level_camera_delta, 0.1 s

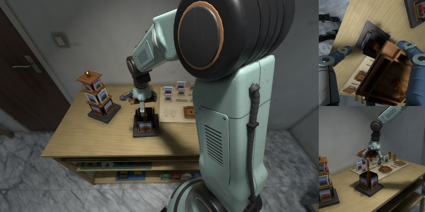R -85 496 465, -6 99 14, -7 -14 99, 115, tips 0 -57 148, 64 31 145, -62 29 145. Base. Head -34 47. Camera 764, 0 74 68, 100 0 0

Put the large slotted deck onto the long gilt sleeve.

R499497499496499503485i483497504m517497503 B500500500
